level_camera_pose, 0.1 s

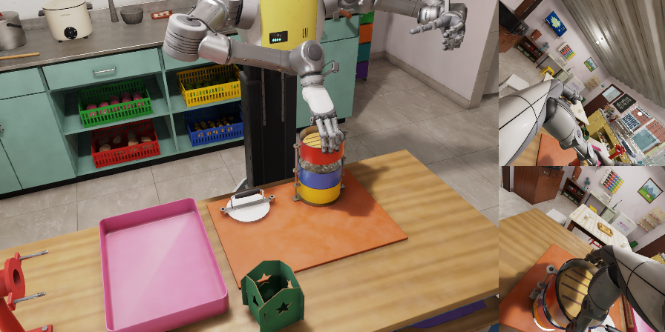R 180 674 1073, 0 100 0, 24 0 -97, 104, tips 8 -15 130, 25 121 129, 7 124 129, -11 122 127. L 490 440 1227, -90 4 -44, -44 6 90, 104, tips 9 10 133, 25 -112 135, 7 -113 135, -11 -113 131. Base. Camera 888, -3 58 81, 100 5 0
R545668518500600500524500403104t500500500i500500500m500500500r500500500 L623610557410504456456506590104t500500500i500500500m500500500r500500500 B500500500

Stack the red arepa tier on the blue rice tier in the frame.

R545673518500600500524500403104t495537502i498480505m501483503r501485504 L623610557410505456456506590104
